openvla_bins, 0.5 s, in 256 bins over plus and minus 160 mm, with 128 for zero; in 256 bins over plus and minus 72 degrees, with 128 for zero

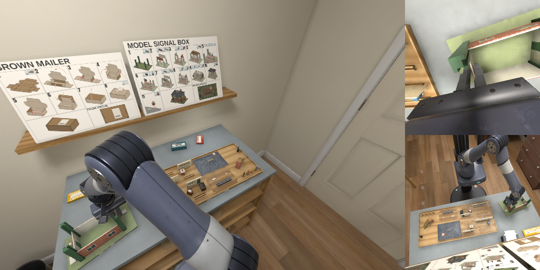R -377 352 666, 0 79 62, -76 40 -52, 13. Base. Camera 755, 0 -79 -62

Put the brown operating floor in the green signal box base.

128 118 121 128 128 128 30 128 128 128
